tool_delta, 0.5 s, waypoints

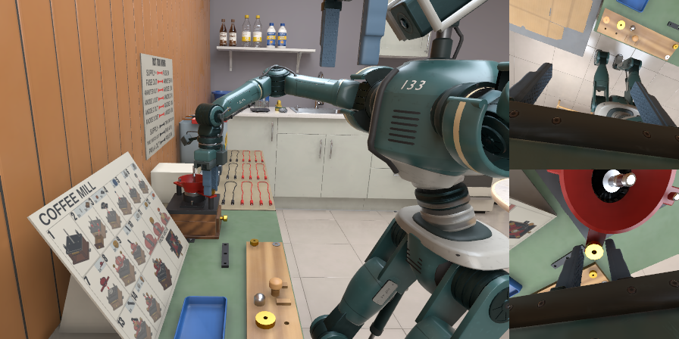R -115 317 934, 1 100 0, 30 -1 95, 31. L 112 -25 451, 0 100 0, -16 0 99, 110. Base. Camera 1224, 1 26 96, 100 -3 0

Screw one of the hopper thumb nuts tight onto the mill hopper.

R500500500499501378500 L500500500
